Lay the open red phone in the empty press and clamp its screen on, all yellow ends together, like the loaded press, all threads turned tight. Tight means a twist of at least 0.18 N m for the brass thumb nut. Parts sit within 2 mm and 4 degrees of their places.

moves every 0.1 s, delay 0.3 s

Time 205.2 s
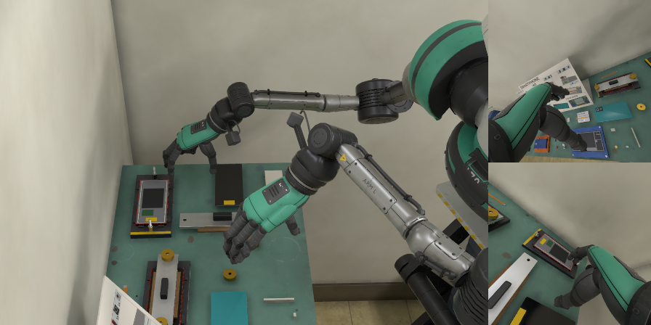C542 R477776544496600500400496496082t515498624i524595625m506596626r490541566l478539560e581742565 L511720439501600500594499534096t515512623i521394624m504394625r487393622l472396602e583675376

R517520507
R506514503
hold
hold
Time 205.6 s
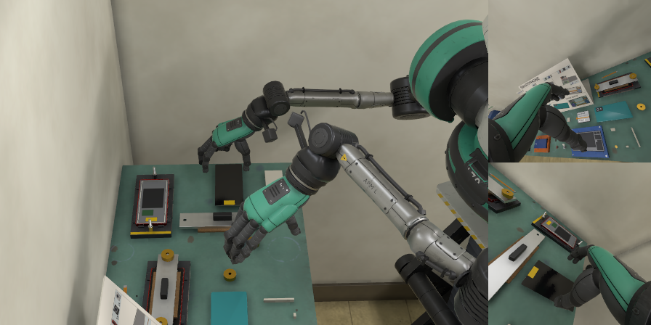C542 R494782551495600500400495497082t515498624i524595625m506596626r490541566l478539560e602743570 L511720439500600500594500534096t515512623i521394624m504394625r487393622l472396602e583675376

hold
R501510499
R502520499
R502524499
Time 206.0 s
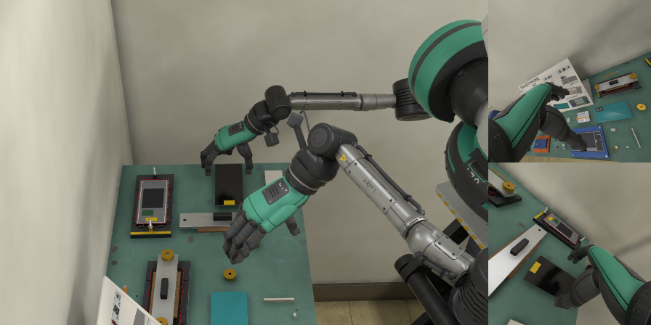C542 R495784552496600500400496497082t515498624i524595625m506596626r490541566l478539560e603743570 L511720439501600500594500534096t515512623i521394624m504394625r487393622l472396602e583675376

R501521500t500503500i500497500m500498500
R500515500t500509500i500491500m500492500
R500507500t500502500i500499500m500499500
Rt500506500i500497500m500497499r500500498l500500499
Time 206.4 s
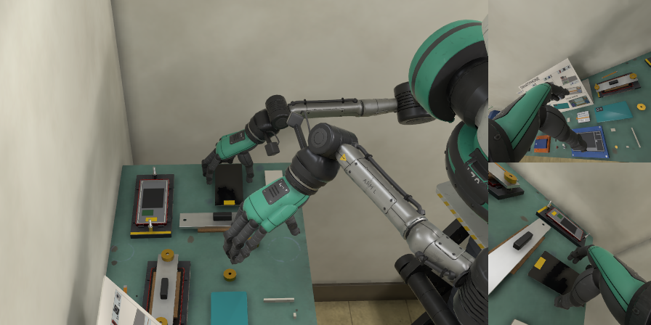C542 R495792551496600500400496497082t515498624i524595625m506595626r490541566l478539560e604745568 L511720439500600500594500534096t515512623i521394624m504394625r487393622l472396602e583675376

Rt500508500i500497500m500496499r500500497l501500497
R500501500500501500500m500495500r500500497
Rt500507500i500496500m500496500r500500497l501501497
Rt500507500i499495500m500496500r500500497l501501497
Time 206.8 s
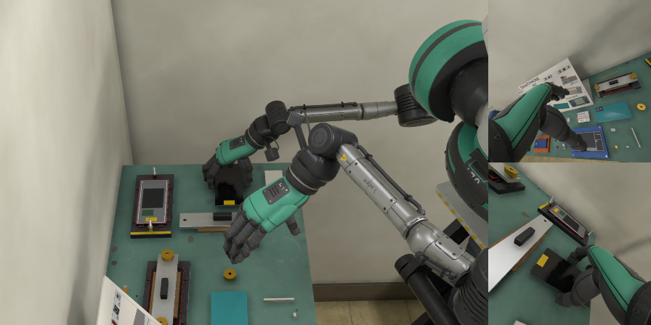C542 R495795551496600500400496497072t515504624i524590625m506591625r490541565l478539559e604745567 L511720439500600500594500534096t515512623i521394624m504394625r487393622l472396602e583675376

Rr500500497
R500500500t501508500r500500497l500500498
Ri500496500r500501497l500501498
hold
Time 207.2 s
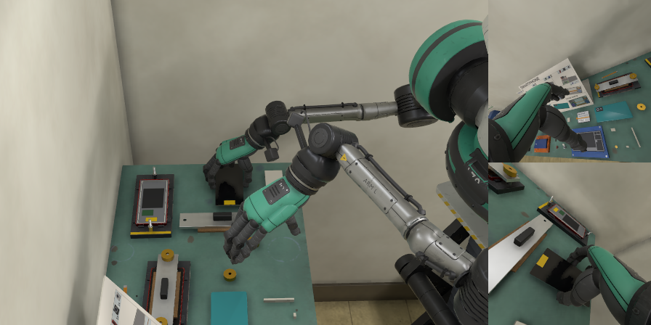C542 R496795551496600500400496497065t515507624i524587625m506587625r490540562l479540555e604746567 L511720439500600500594500534096t515512623i521394624m504394625r487393622l472396602e583675376

Rl500501499
hold
Rr500501499
hold
hold
R500501500
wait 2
